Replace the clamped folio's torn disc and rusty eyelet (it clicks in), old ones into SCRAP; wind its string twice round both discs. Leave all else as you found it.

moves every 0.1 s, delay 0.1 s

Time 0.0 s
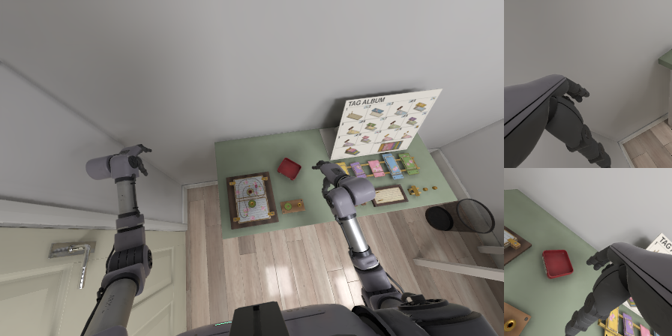C569 R575679306500600500484500599096t515488623i526605624m505606625r484606622l460602603e594646204 L378679325500600500516500401096t515512623i526395624m505394625r484394622l460398603e414639227

hold
Rm500498500
Rm500481499r501490501l500498501
Rm500456485r504458494l505476507
Rm500446462r505437467l511447495
Ri500499500m500460457r503451447l512441467
Rm500484470r501479455l507464454
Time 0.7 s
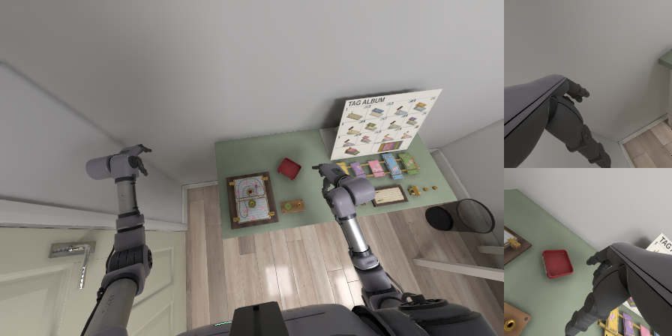C569 R575679306500600500484500599073t515488623i526605625m505547590r489542589l472547596e594646204 L378679325500600500516500401096t515512623i526395624m505394625r484394622l460398603e414639227

Rm500496488l501491467
Ri500501500m500499494r500500493l499502486
Ri500499501m500500496l500501494
R500501501500499500500t500503501i499492501m500500497 L502500500
R500502501500496500500t500507501i499488501 L504500500
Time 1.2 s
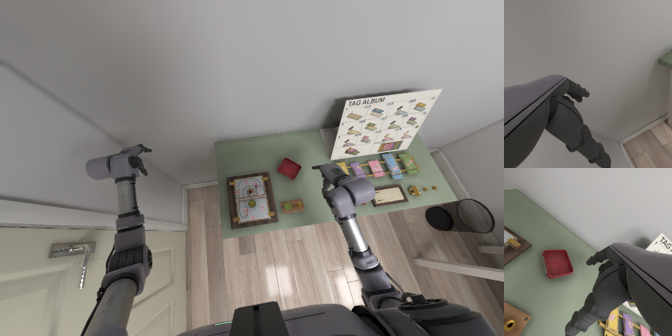C569 R575679306500600500483500599069t515488623i526601626m505544575r489540566l473538560e594646204 L378679325500600500516500401096t515512623i526395624m505394625r484394622l460398603e414640227

R499503503500492500500t500510501i499488500 L509500501
R498505505500487500500t500511501i499490500 L515500501
R498507508500482500500t500510500i499490500 L522500502
R498509508500478500500t500510500i499490500 L528500503
R498510509500476501500t500511500i499489500 L533500503
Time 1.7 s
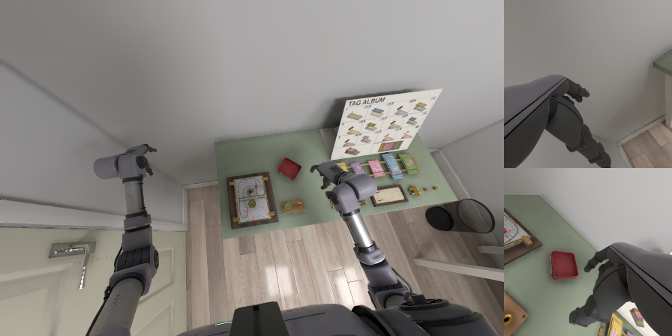C569 R574682309501600500459500591044t515505625i524583626m505544575r489540566l473538560e600644209 L387679326500600500516500401096t515512623i526395624m505394625r484394622l460398603e420642228

R497510509500475501500t500511500i499489500 L535500503
R497510510500475500500t500510500i499489500 L536500503
R497509510500475500500t500509500i500495500 L534500503
R496510509500475501500t500508500i500495500 L535500503
R497510509500475501500t500509500i500496500 L536501503
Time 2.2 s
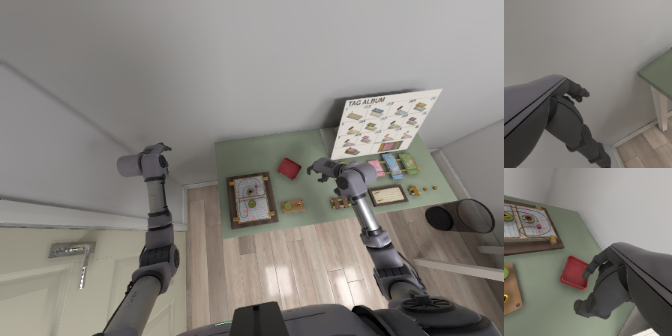C569 R572687314500600500423500564022t515520625i522570626m505544575r489540566l473538560e604642220 L405679327500600500516500401096t515512623i526395624m505394625r484394622l460398603e435646229

R497510509500476500500t500503499i499494499m500500499l500500499 L535501503
R496510510500475500500t501514496i499483495m500500497r500501498l500500498 L533500503
R497509509500477500500t500502500i500501500m500500499r500501500l500499500 L529499503
R498508508500480500500t500503500i500499500 L524500502
R498506505500485500500t499496501i501508502m500500502r500500501l500500501 L517500501
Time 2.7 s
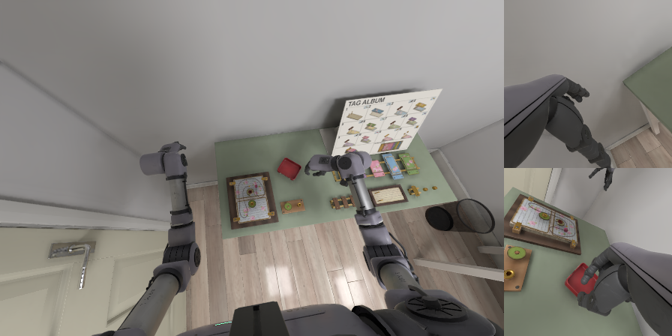C569 R571692318500600500404500528009t515529624i522562625m505543573r489541566l473537559e598643234 L421679329500600500516500401096t515512623i526395624m505394625r484394622l460398603e449647230

R499504503500490500500m500500501 L510500501
R499502502500495500500t500498501 L506500501
hold
hold
R500500500500500500500
hold
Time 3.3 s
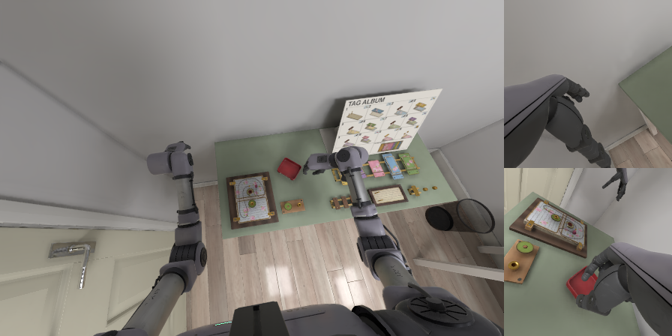C569 R570693319500600500402500518013t515526625i522566625m505543574r489540566l473537560e596643238 L424679329500600500516500401096t515512623i526395624m505394625r484394622l460398603e452647231

B500504500
B499515500
B498530500
B497545499
B497556499
B497561499
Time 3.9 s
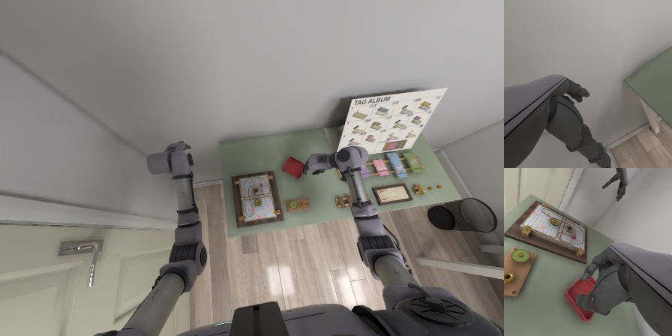C569 R567698314500600500402500521013t515526625i522566625m505543574r489540566l473537560e587647232 L421683328500600500514500401096t515512623i526395624m505394625r484394622l460398603e444651228

B497562499
B497558499
B497550499
B498536500
B499522500
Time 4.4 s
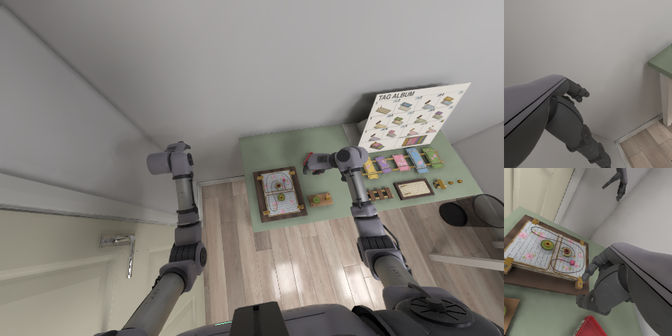C569 R565691318500600500402500520013t515526625i522566625m505543574r489540566l473538560e588640236 L419676330500600500515500401096t515512623i526395624m505394625r484394622l460398603e444644231

hold
hold
hold
hold
hold
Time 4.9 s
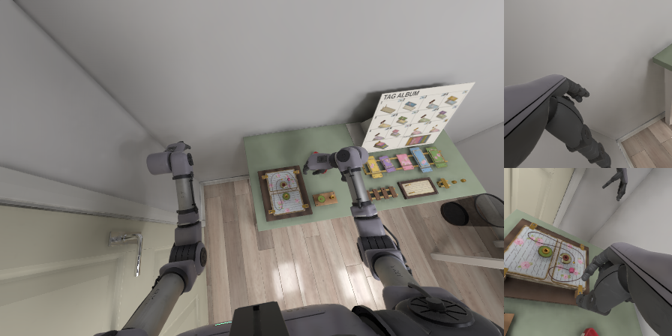C569 R571693318500600500402500518013t515526625i522566625m505543574r489540566l473538560e596643237 L424678328500600500517500401096t515512623i526395624m505394625r484394622l460398603e452647230

hold
R495502499500499500500
R488505497500498500500
R477509493500495500500
R467513491500493500500
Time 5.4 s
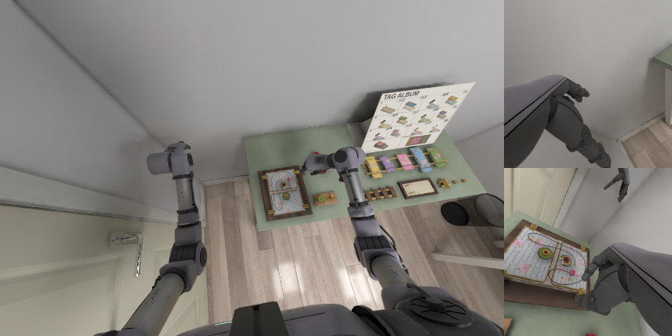C569 R566695317500600500401500515013t515526625i522566625m505543574r489540566l473538560e592645237 L424678328500600500517500401096t515512623i526395624m505394625r484394622l460398603e452647230

R460515489500492500500
R458516489500492500500
R462516489500492500500
R466515491500493500500
R476515493500495499500
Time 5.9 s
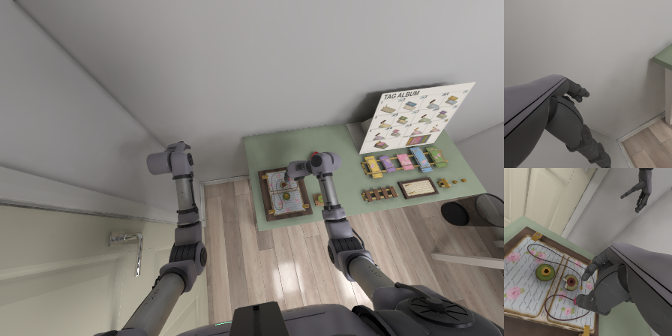C569 R546703311500600500400500501013t515526625i522566625m505543574r489540566l473538560e572650235 L424678328500600500517500401096t515512623i526395624m505394625r484394622l460398603e452647230

R484514496500496500500
R492514498500498500500
R496512499
R499507499
hold
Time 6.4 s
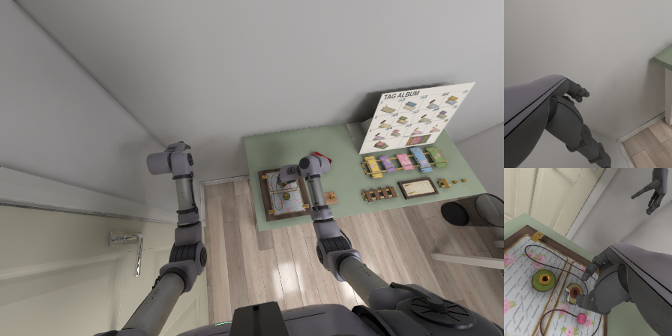C569 R541709310500600500400500498013t515526625i522566625m505543574r489540566l473538560e567651235 L424678328500600500517500401096t515512623i526395624m505394625r484394622l460398603e452647230

hold
hold
R500504501
R500507501
R500509501
R500510500
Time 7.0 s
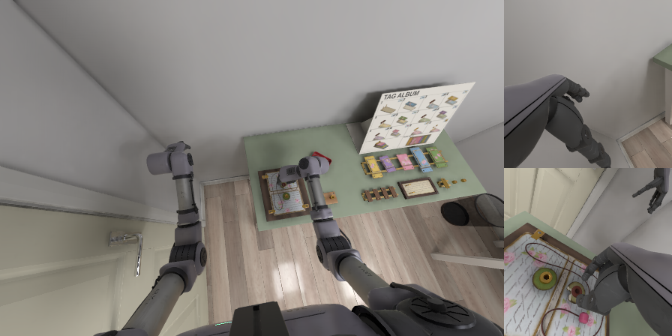C569 R542711310500600500400500498013t515526625i522566625m505543574r489540566l473538560e567651236 L424678328500600500517500401096t515512623i526395624m505394625r484394622l460398603e452647230

R500510500
R500509500
R500507501
R500506500
hold
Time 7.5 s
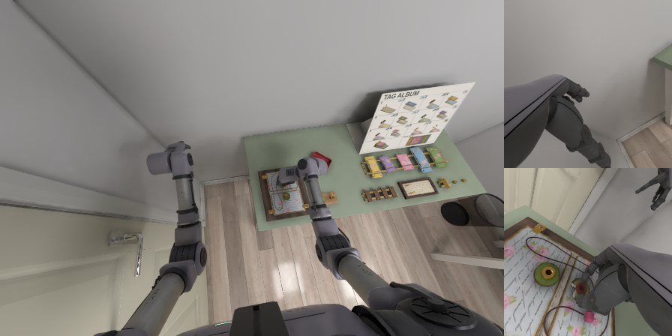C569 R542716311500600500400500498013t516526625i522565625m505543574r489540566l473538560e566650236 L424678328500600500517500401096t515512623i526395624m505394625r484394622l460398603e452647230

R499503499
Rt499501500i500501501
hold
R500503499t499503500i500500501
Rt500506500i500497500
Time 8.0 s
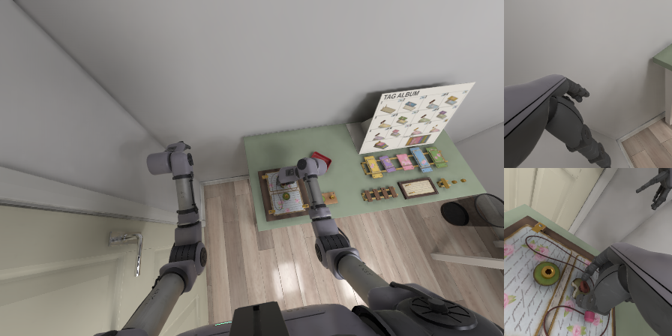C569 R542716311500600500400500498013t515526625i522565626m505543574r489540566l473538560e566650236 L424678328500600500517500401096t515512623i526395624m505394625r484394622l460398603e452647230

Ri500494500
Rt499506500
Rt499507499i499493499
Rt499508499i499492499
Rt500509499i499491499
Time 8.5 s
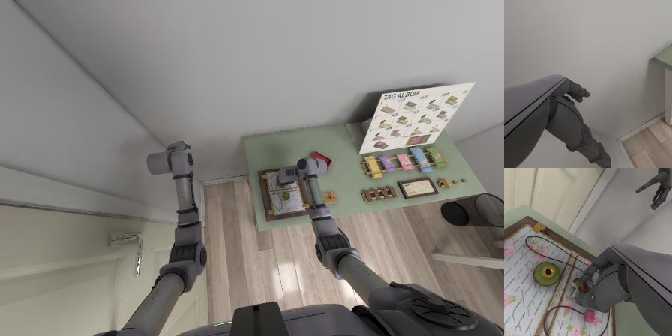C569 R542716311500600500400500498010t515528625i522563627m505543574r489540566l473538560e566650236 L424678328500600500517500401096t515512623i526395624m505394625r484394622l460398603e452647230

Rt500509499i499491499
Rt500510499i499489499
Rt500511498i499488498
Rt500512498
Rt500511498
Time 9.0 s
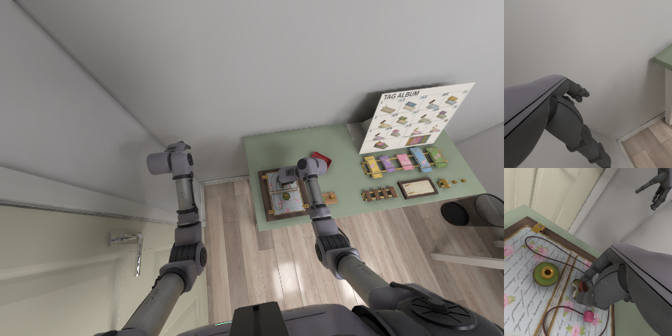C569 R541715311500600500400500498008t515529626i522560628m505543574r489540566l473538560e566650236 L424678328500600500517500401096t515512623i526395624m505394625r484394622l460398603e452647230

Rt501520494i498479493m500500499r500500499l500500499
Rt503531488i497468486m500500497r500500497l500500497
Rt505540482i497460479
Rm500500497r500500497l500500497
Rt507538483m500500497r500500497l500500498
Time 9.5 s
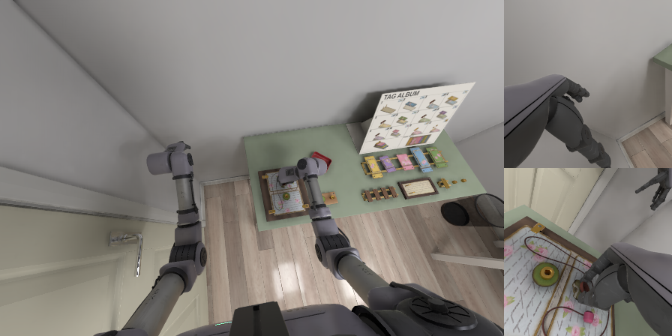C569 R541715311500600500400500498005t512531626i521558628m505544571r489540563l473538557e566650236 L424678328500600500517500401096t515512623i526395624m505394625r484394622l460398603e452647229

Rm500500497l500500498
Rt509538483m500500497r500500497l500500498
R501504499
R501501499m500500497r500501497l500501498
R501498498
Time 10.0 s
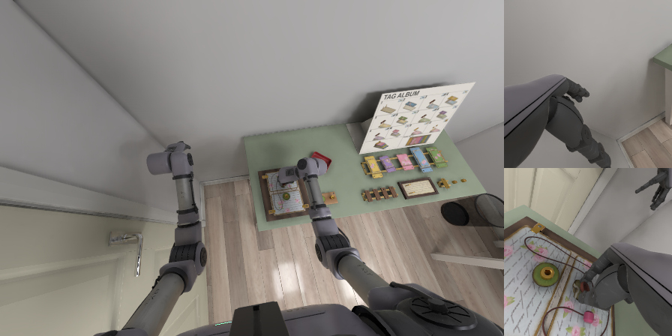C569 R541715311500600500400500498005t512531626i521558628m505544567r489541559l473538554e566650236 L424678328500600500517500401096t515512623i526395624m505394625r484394622l460398603e452647230

R501493498m500500497r500501498l500501498
R501489499
R500488499t512536484i497467482m500501498r500501499l500501499
R499489500t513533486i498470484r500501499l500501499
Rt512524492i498478490m500501499r500501499
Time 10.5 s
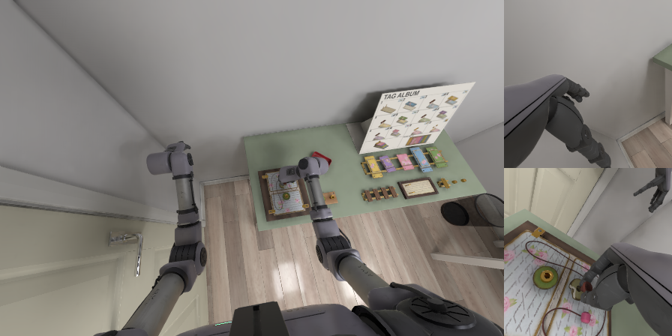C569 R542711310500600500400500498001t510533625i521554626m505544563r488542556l472539551e567651235 L424678328500600500517500401096t515512623i526395624m505394625r484394622l460398603e452647230

R500498500t511519494i499483493m500501499r500501499l500501499
hold
Rt505522493
R501500501
R504498503
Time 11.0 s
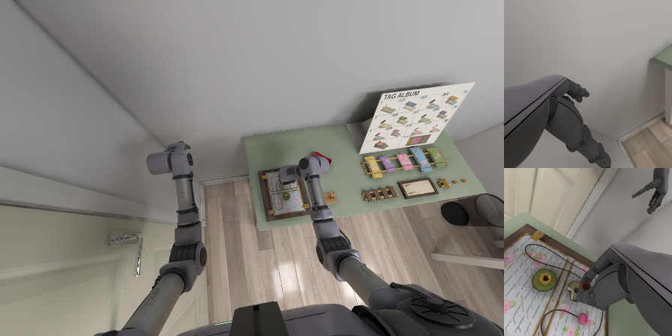C569 R541710310500600500400500498004t516532625i521555627m505545562r488543555l472540550e567651235 L424678328500600500517500401096t515512623i526395624m505394625r484394622l460398603e452647230

R509496507
R519494513500506500500
R527494519500513500500
R531497521500520500500
R532500522500525501500
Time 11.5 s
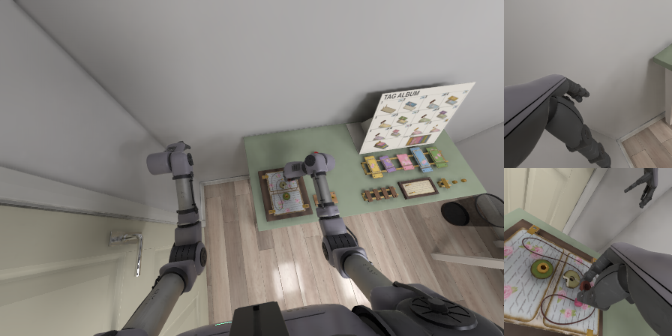C569 R550708316500600500400500510004t515532625i521555627m505545562r488543555l472540550e575649238 L424678328500600500517500401096t515512623i526395624m505394625r484394622l460398603e452647230

R532501521500529501500t504524492i498478491
R533501522500530500500t504527490i498475489
R532501522500529500500t505530488i498472486
R532501522501529500500t506533486i497469484
R533501522501530499500t508536485i498468483
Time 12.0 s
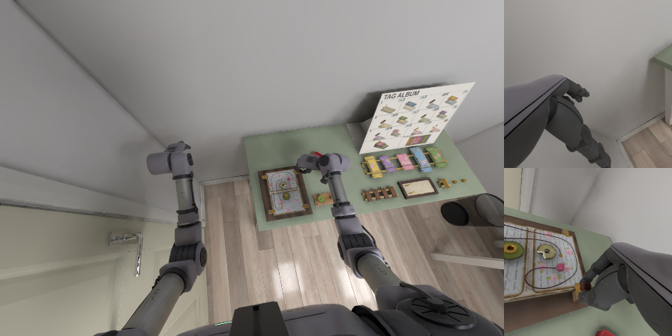C569 R567708328499600499418500557002t513533625i521553626m505545562r488543555l472540550e585647238 L424678328500600500517500401096t515512623i526395624m505394625r484394622l460398603e452647230

R531501522501530499500t509536484i498468482
R531502523500529500500t509534485
R532503523500528500500
R532509522501523499500
R530516521501516499500
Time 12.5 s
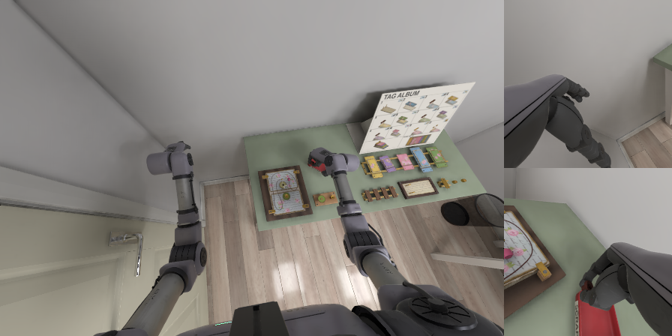C569 R583709340499600500456500590000t512535624i521552626m505545562r488543555l472540550e587645241 L424678328500600500517500401096t515512623i526395624m505394625r484394622l460398603e452647230

R523518516500509499500
R516514511
R507508505t511533485
Rt511532486i498470483
R500501500t509524491i498477489
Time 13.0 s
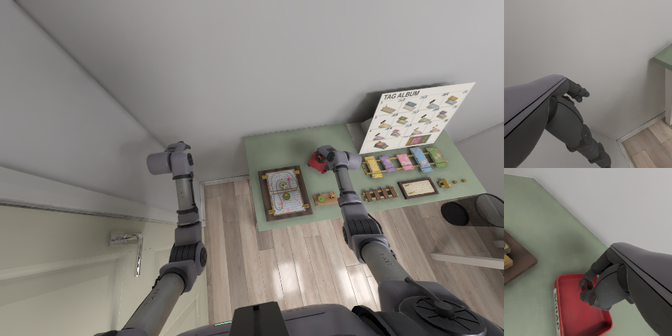C569 R592716346499600500467500594000t513535624i521552626m505545562r488543555l472540550e586642249 L424678328500600500517500401096t515512623i526395624m505394625r484394622l460398603e452647230

Rt507518495i499484494
hold
R500503499t505519494
R500506499t504522493
R501511498
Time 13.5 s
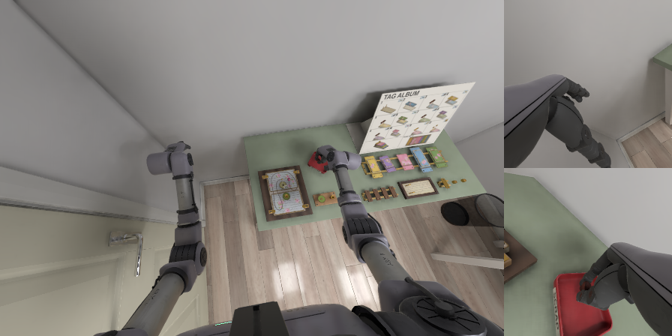C569 R592717346500600500466500594004t516531626i521554627m505545562r488543555l472540550e586642249 L424678328500600500517500401096t515512623i526395624m505394625r484394622l460398603e452647230

R502515497
R502514496
R502510497501500499500
R501505499
hold
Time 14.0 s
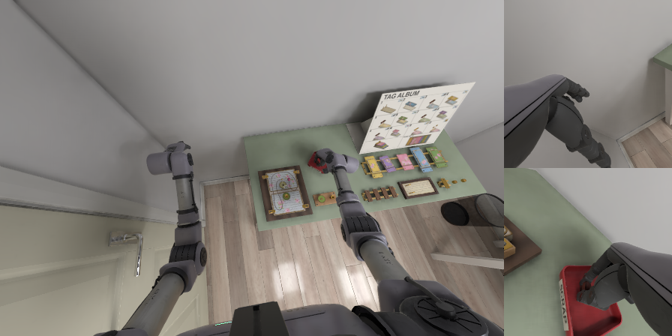C569 R593722345500600501466500594004t516531626i521554627m505545562r488543555l472540550e585642250 L424678328500600500517500401096t515512623i526395624m505394625r484394622l460398603e452647230

Rt503525491i498480491
Rt503529489i498477489
Rt503528490i498478490
Rt503511497i499490497
Rt503497501i500501501
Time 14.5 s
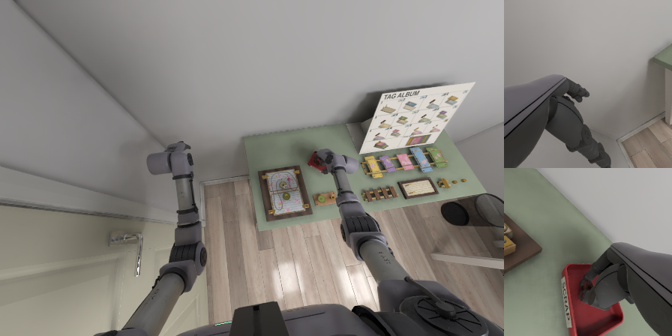C569 R593723345500600501466500594000t513535625i521553626m505545562r488543555l472540550e585642250 L424678328500600500517500401096t515512623i526395624m505394625r484394622l460398603e452647230

Rt503497501i500501500
Rt502499500
Rt501500500
Rt501500500i500503500
Rt501498499i501510500m500499502r500499502l500499501
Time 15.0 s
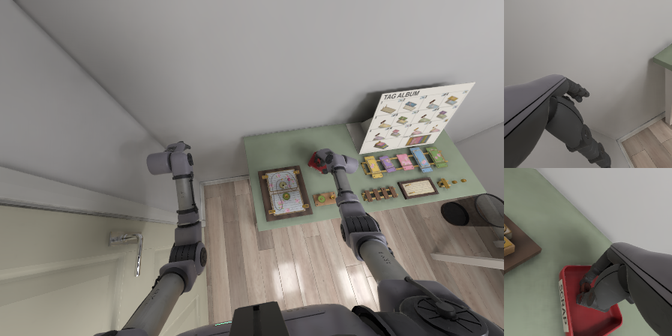C569 R593722345500600501466500594008t515527626i521554627m505545562r488543555l472540550e585642250 L424678328500600500517500401096t515512623i526395624m505394625r484394622l460398603e452647230

Rt501496498i502515497m500498506r500498505l500499504
Rt501492498i502518497m500498507r500497506l500499505
Rt500492499i502517496m500499507r500498507l500499505
Rt499493500i500505501m500500506r500499505l500499504
Rt499498501i500499502r500500504l500499504
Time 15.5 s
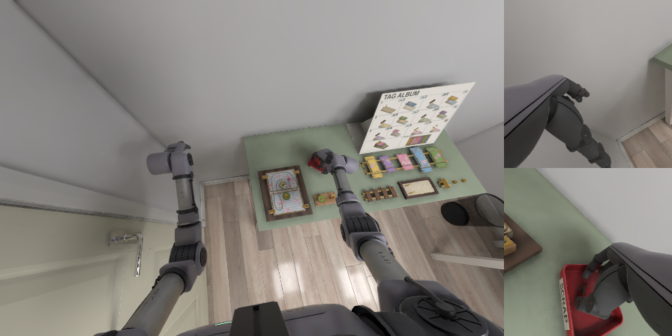C569 R593723344500600501466500594024t516520624i523575623m505543571r489540563l473539556e585642250 L424678328500600500517500401096t515512623i526395624m505394625r484394622l460398603e452647230

Rt499501500i499496502
Rt500503500m500500501
Rt500503500i500498500
Rt500501500
hold
Rt500507499i499493499m500500499r500500499l500500499
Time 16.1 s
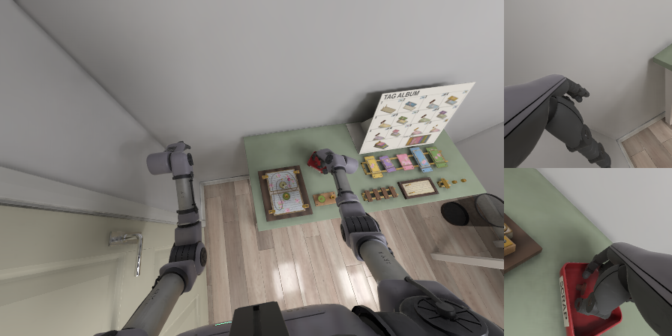C569 R593723345500600501466500594022t515520624i523571626m505543574r489540566l473538559e585642250 L424678328500600500517500401096t515512623i526395624m505394625r484394622l460398603e452647230

R500497500t501512498i499488497m500500497r500500497l500500497
R500493500t500501500i500502500m500500501r500500501l500500501
R500486500t500496501r500500501
R500479500499500501500l500500502
R501480499
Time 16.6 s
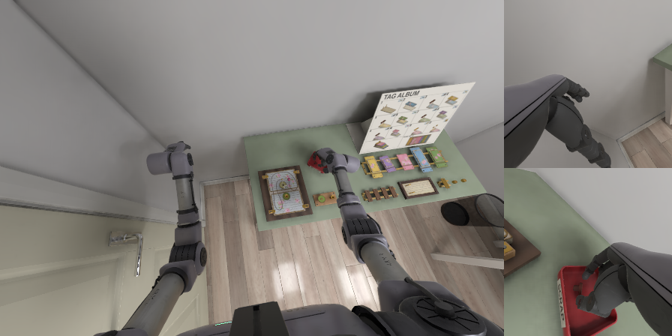C569 R593717344500600500467500594019t515523624i523570625m505543574r489540566l473538560e587642248 L424678328500600500517500401096t515512623i526395624m505394625r484394622l460398603e452647230

R501485500
R500492500
hold
hold
hold
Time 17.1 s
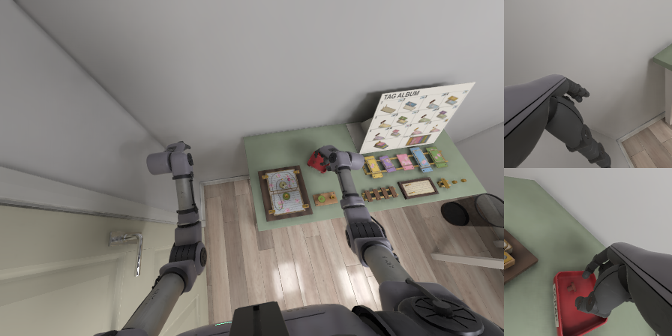C569 R593713344500600500467500594020t515523625i523571625m505543575r489540566l473538560e588642246 L424678328500600500517500401096t515512623i526395624m505394625r484394622l460398603e452647230

hold
Rt499498500i500502501
Rt499490501i501511502
Rt500478501i502523501
Rt500471499i502525499
Rt500476497i502522497
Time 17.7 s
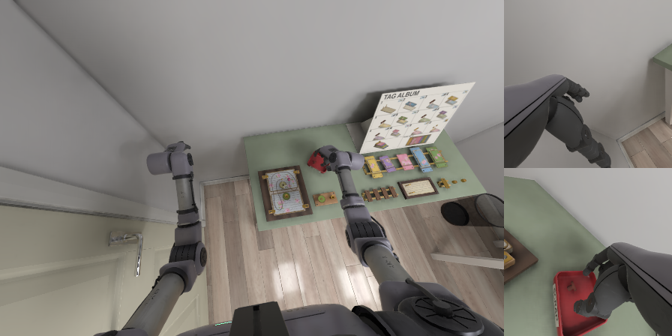C569 R593713344500600500467500594044t515507626i524588627m505543575r489540566l473538560e588642246 L424678328500600500517500401096t515512623i526395624m505394625r484394622l460398603e452647230

Rt500486497
hold
hold
hold
R495498497500498500500t500509501i499494501
R490496494500494500500t500512502i499490501
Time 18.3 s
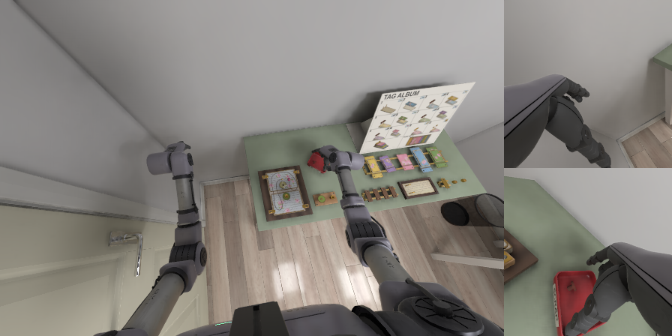C569 R593713344500600500466500594071t515488623i526605625m505543575r489540566l473538560e588643246 L424678328500600500517500401096t515512623i526395624m505394625r484394622l460398603e452647230

R480494488500487500500t500513501i499489501
R472491483501481500500t500511496i499490498
R466491478501475500500t500511491i499490494
R463493476500472500500t500511486i499490489
R464496478500471500500t501509488i500491487
